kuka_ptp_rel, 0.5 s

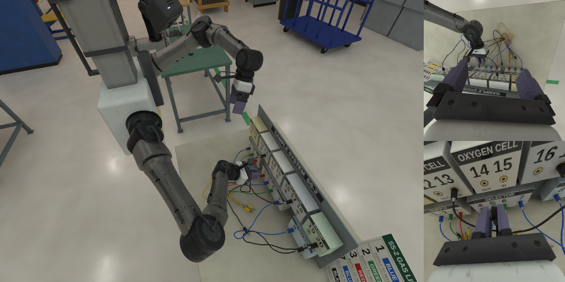R joints 53 72 -93 133 -13 -64 -82, 448 -314 227, 88 -3 -47, -4 -100 0, 15. L joints 117 -2 -97 80 140 -79 64, 401 -165 524, -34 -21 -92, 17 94 -28, 94. Torso joints 510. Base. Camera 175 -768 1033, 13 66 -74, 96 -26 -6

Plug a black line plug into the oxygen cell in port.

R: PTP_REL {A1 2.07, A2 0.77, A3 1.57, A4 -7.28, A5 3.14, A6 9.60, A7 -1.64}
R: GRIP(0.0)
L: PTP_REL {A1 -0.01, A2 -0.03, A3 0.01, A4 0.02, A5 0.01, A6 0.05, A7 0.03}
